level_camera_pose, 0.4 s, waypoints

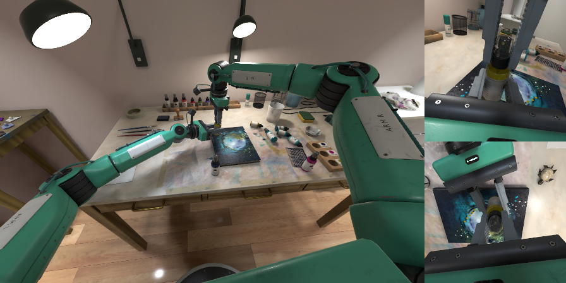R 27 363 573, 0 100 0, -32 0 95, 22. L 34 411 576, 88 17 45, 46 -1 -89, 32. Base. Camera 500, 0 66 75, 100 0 0
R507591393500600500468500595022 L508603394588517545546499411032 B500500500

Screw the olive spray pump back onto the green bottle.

R507591393499600501527500596000 L509603394588517545546498411022
